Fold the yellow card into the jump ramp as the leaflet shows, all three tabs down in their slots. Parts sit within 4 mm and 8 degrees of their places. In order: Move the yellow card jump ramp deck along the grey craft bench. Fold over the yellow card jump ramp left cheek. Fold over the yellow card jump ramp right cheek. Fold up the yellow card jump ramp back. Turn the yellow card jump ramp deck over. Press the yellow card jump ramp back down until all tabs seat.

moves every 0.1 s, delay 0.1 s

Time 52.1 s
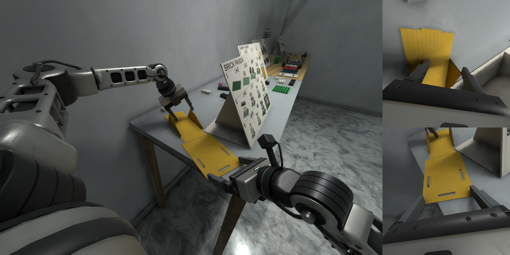C536 R525584316458557570586500551110e593583229 L493580389544588518581453534076e419528328 E538536

L501509501500500499506
L502508501500500499506
L502508502500500499506
L502508502500500499506
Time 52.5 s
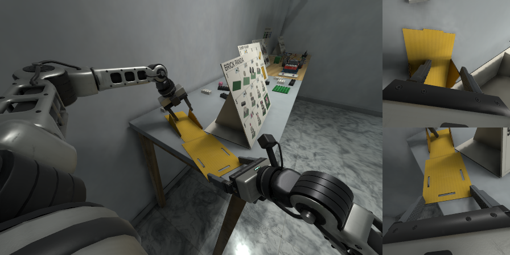C536 R525584316458557570586500551110e593583229 L493581389543588518582453534070e419528328 E538536

L501507501501500499506
L501507501501501498514
L501506501502502494504
L498508499502503493500
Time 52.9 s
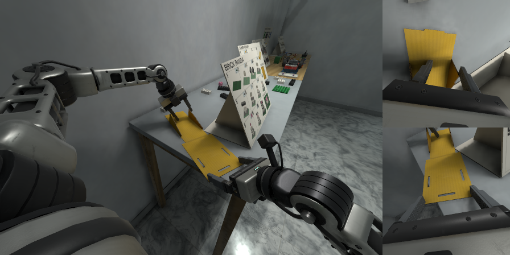C536 R525584316458557570586500551110e593583229 L493581389543588519581453534064e418528328 E538536

L495510498502502494500
L494511498501502498489
L493512497499503500500
L493512497499504501486
